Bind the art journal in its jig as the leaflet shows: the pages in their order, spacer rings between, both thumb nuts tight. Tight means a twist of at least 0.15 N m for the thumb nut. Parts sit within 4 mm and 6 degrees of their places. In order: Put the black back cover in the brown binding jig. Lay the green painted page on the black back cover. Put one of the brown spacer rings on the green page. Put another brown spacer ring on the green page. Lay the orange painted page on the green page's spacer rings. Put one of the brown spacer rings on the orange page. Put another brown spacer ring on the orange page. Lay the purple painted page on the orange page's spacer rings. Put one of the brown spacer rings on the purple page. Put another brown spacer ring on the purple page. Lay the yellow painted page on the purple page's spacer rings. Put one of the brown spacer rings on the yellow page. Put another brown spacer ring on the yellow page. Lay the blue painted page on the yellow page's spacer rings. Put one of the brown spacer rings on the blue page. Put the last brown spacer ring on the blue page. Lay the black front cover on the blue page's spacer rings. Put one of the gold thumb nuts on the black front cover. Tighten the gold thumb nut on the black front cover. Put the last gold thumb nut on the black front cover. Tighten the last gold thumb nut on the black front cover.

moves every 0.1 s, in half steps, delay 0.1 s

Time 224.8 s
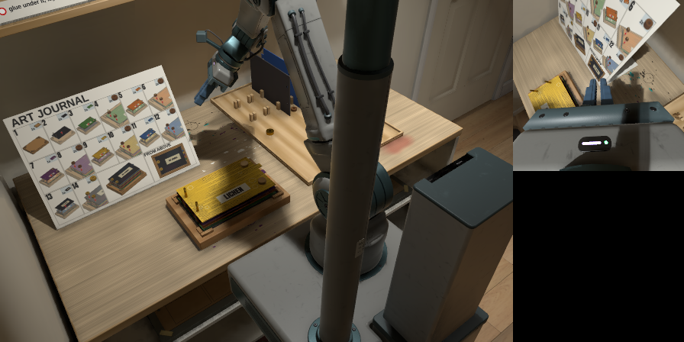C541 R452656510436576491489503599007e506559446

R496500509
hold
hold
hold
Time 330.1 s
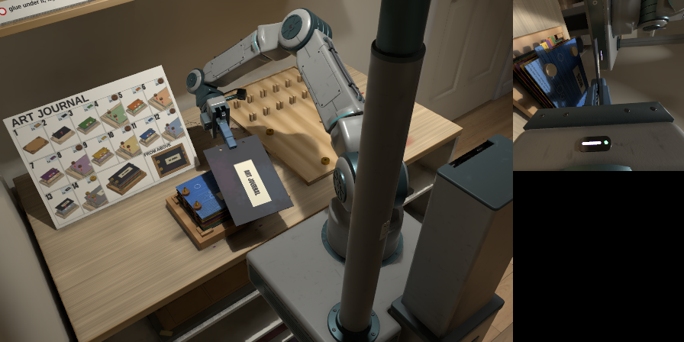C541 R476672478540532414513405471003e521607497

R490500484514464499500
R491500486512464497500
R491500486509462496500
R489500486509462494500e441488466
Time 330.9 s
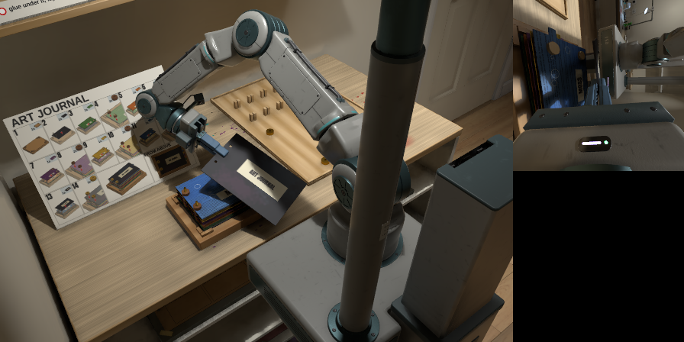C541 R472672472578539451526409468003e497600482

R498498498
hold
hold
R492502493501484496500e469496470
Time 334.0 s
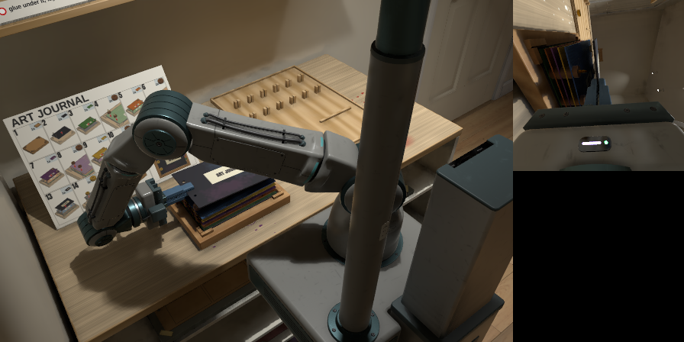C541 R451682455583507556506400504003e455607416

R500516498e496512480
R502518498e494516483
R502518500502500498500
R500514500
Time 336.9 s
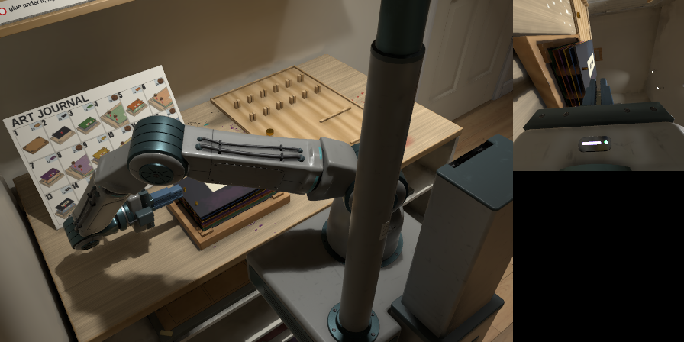C541 R445679453583509555509400503007e454610405

R545460566493514532500
R546478570493514534500e541424544
R547492572493514534500e541436544
R544502570493514534500e540444549
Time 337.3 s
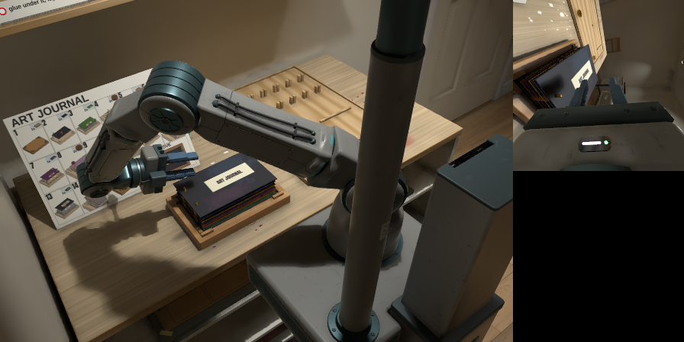C541 R453671464584528547529404505039e463591414

R544506570491514535500e542450550
R544508570491514535500
R544510570493514534500
R545510572493514534500
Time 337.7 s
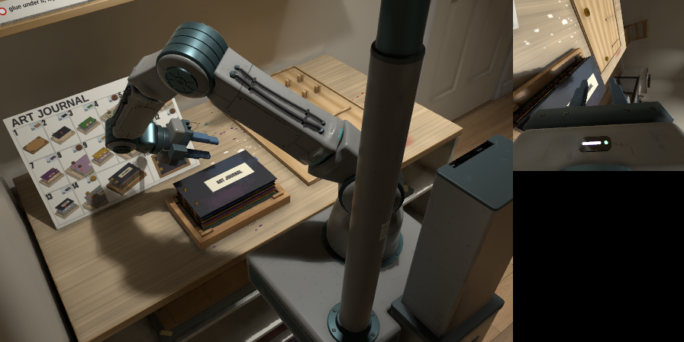C541 R464672481577553535555417506039e471580425

R545510572493514534500
R542512570493514534500
R540518569492514537500
R540526571492514537500
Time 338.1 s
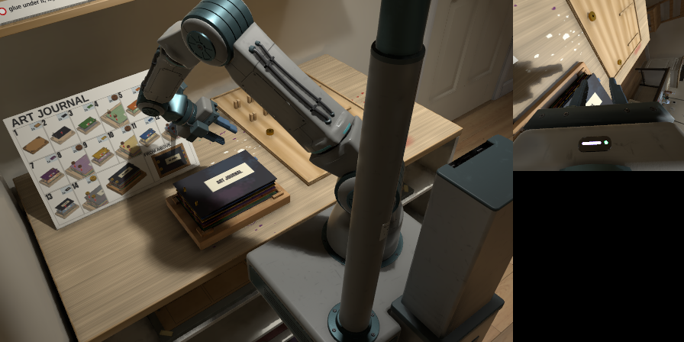C541 R473674497565572524574433502039e481573436

R542534570493514534500
R540540571493514534500
R538544571493512534500e541504565
R540546571494514536500e546508570
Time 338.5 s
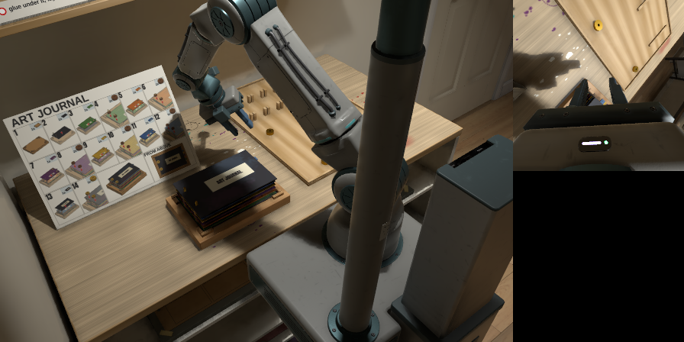C541 R482681512546588514589454497039e491571449

R540546571494514536500e553514574
R538546571494514536500
R538546571491514535500
R535540566493512532500
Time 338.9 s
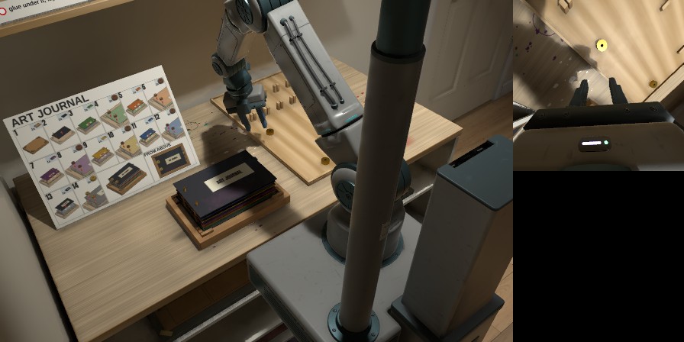C541 R490690525526596507596475490039e502574465

R531534557494510530500
R522524542497508521500
R514516526499506513500
R505508511499502506500
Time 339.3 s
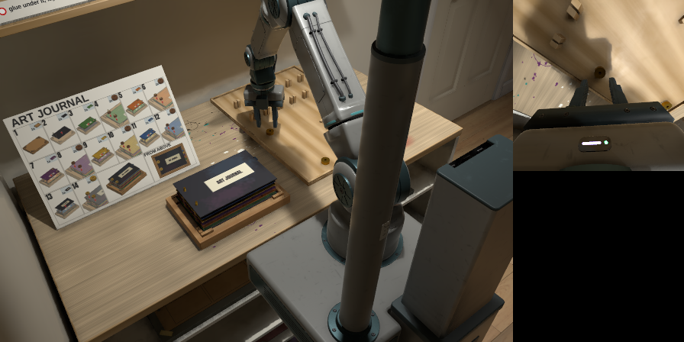C541 R497698539503600500598497482039e516579478

R501502504
hold
hold
hold
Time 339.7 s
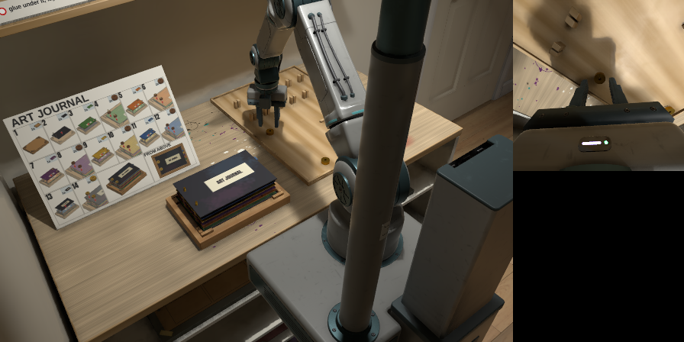C541 R498699541500600500598500481039e518581480

hold
R500506500
R502514498
R503526497
R504532499
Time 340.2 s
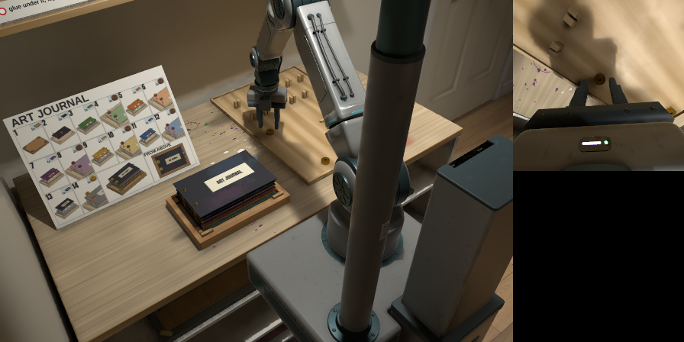C541 R498701541500600500598500481039e518581481

R502528500
R500516500
hold
R502502500
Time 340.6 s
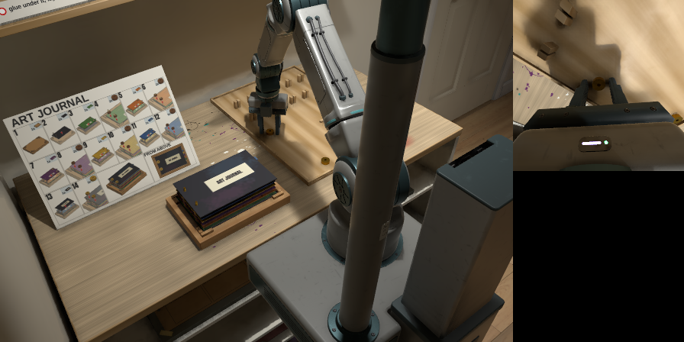C541 R498706541500600500598500481039e517584483

R502500500500500500461
R500500500
hold
hold
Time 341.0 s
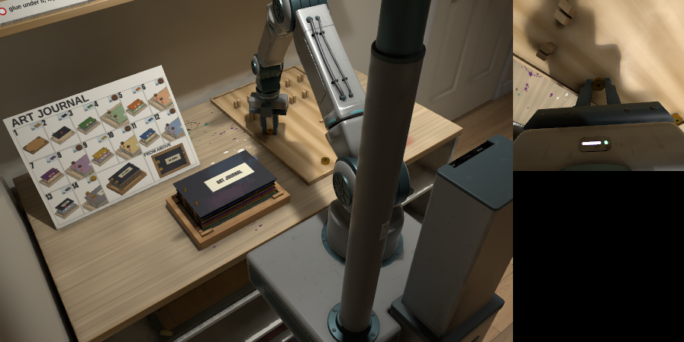C541 R499706541500600500598500481023e518584483

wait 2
R500494498
R499486494
R492472481500494500500
R484460465500490500500
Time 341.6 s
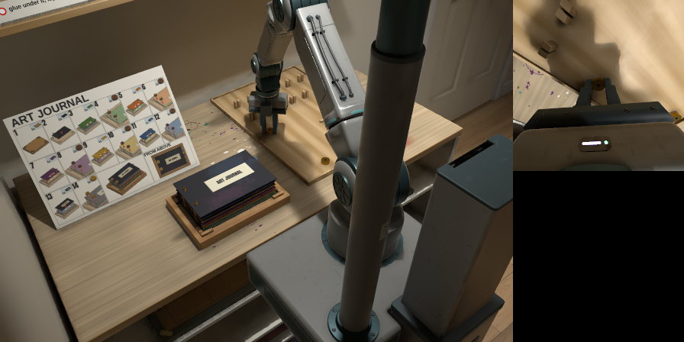C541 R498704540500600500598500481023e518583482

R473448444500484500500
R466440430498480500500e493442442
R464438420498478500500
R463438416500476500500
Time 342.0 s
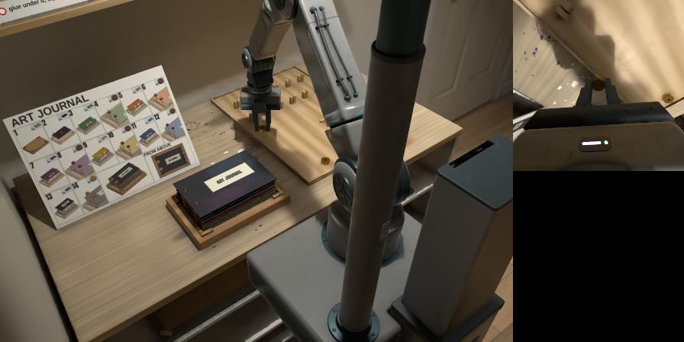C541 R492693527500600500600500493023e517573473

R460442415500474500500
R460446413498476500500
R457458409498474498500
R456472405500474500500
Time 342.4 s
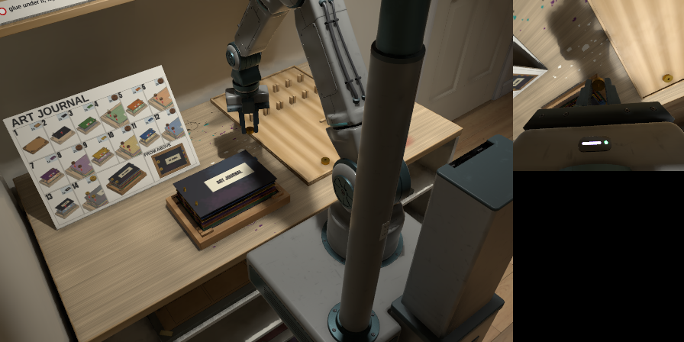C541 R484681509500600500599500512023e518561458

R455486401500472500500
R455494399498472500500
R453498398498472500500
R453500398500470500500e484486454
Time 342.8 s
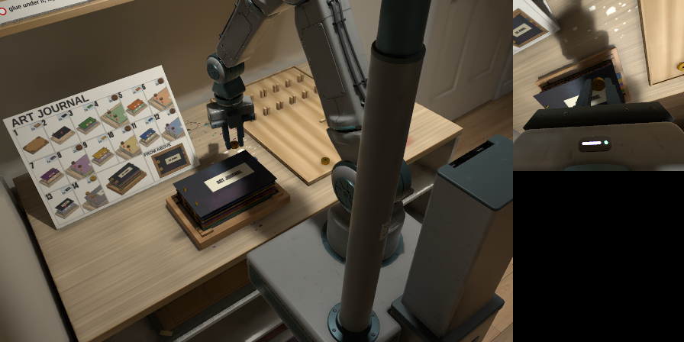C541 R474678488500600500595500532023e517556447

R453498398500470500500
R453500398498472500500
R453500400498472500500
R455500401500472500500
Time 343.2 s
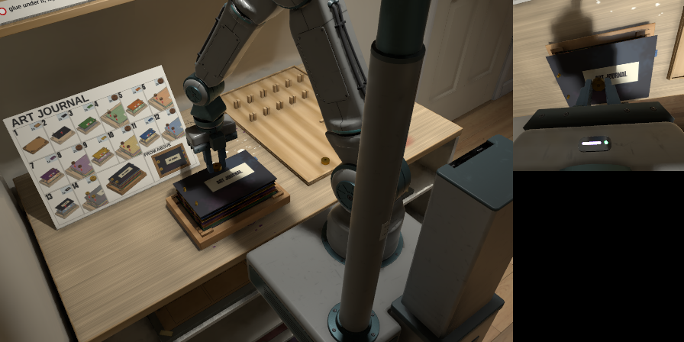C541 R464678466500600500586500552023e514553438

R460498411500474500500
R467500427500480500500
R477500452498486500500
R488500472498492500500
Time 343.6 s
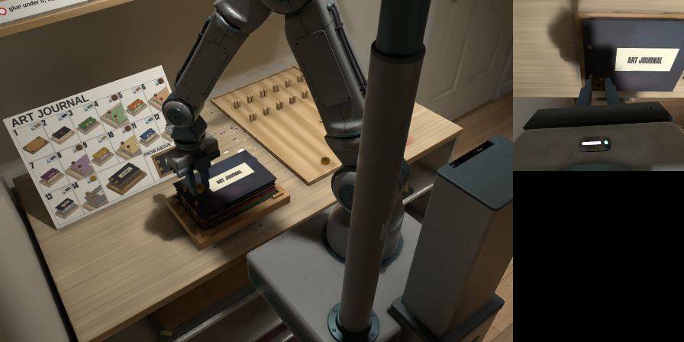C541 R456678448500600500576500565023e511553432

hold
R499500496
hold
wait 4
R495506505
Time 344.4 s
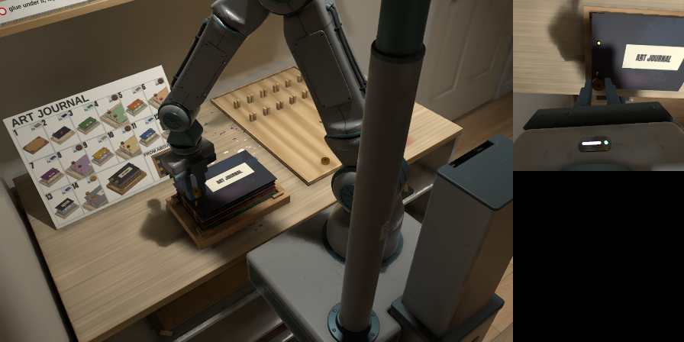C541 R455678446500600500574500567023e510553432

R490514508
R491518506
R497518503
R500516500
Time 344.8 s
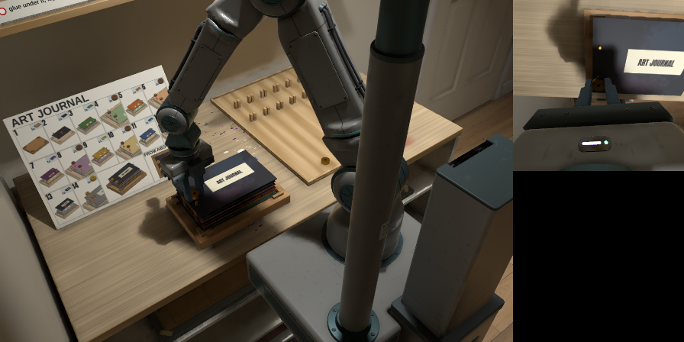C541 R453681447500600499574500567023e507554433

R500514500500502500500
R500510500500516500500
R502506500500530500500
R502506500502536500500
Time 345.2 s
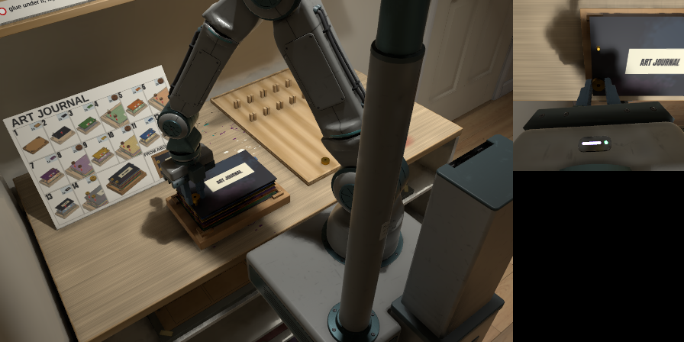C541 R453684447500600499579500561023e505556434

R500506500502538500500
R500508500500538500500e489502486
R500508500500538500500
R500506500500536500500
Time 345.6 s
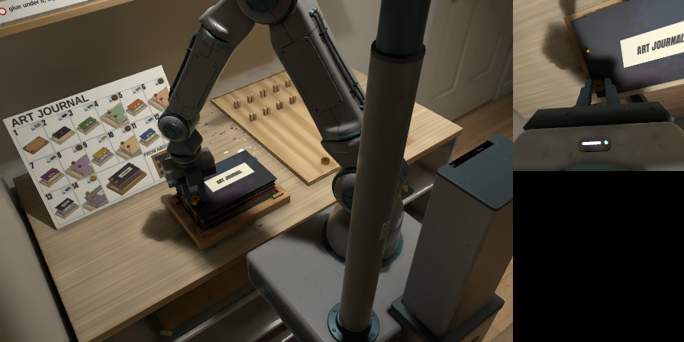C541 R453685447500600500592500540023e503556432

R500506500500534500500
R500502500500522500500
hold
hold
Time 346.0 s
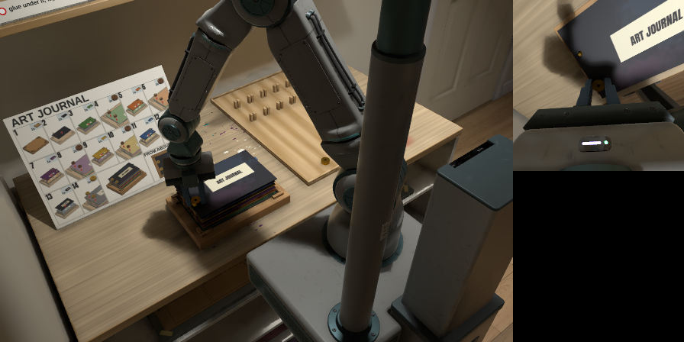C541 R453686447500600500598500518023e502556430

R500502500500546500500
R500502500500592500500
R500502500502612500500
R500502500502612500500
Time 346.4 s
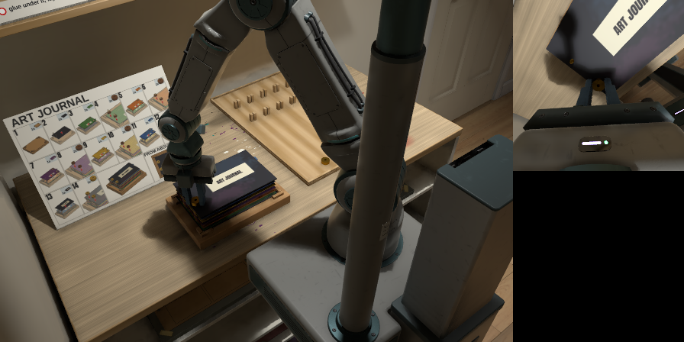C541 R453686447500600500597500475023e501556428

R500502500500612500500e482504467
R500502500500614500500
R500502500502614500500
R500502500500612498500
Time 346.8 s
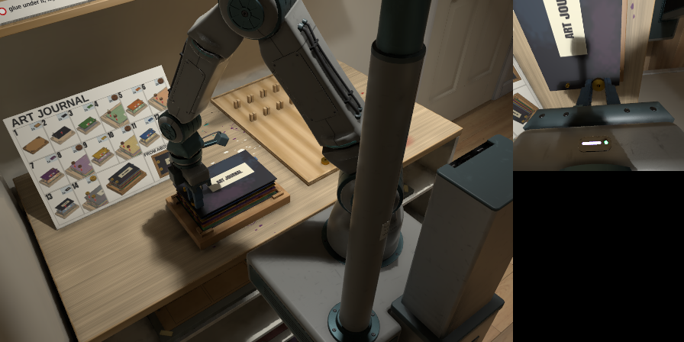C541 R453686447500600500547500412023e498556421

R500502500500612500500
R500502500502614500500
R500502502502614498500e481510461
R500502502500612500500
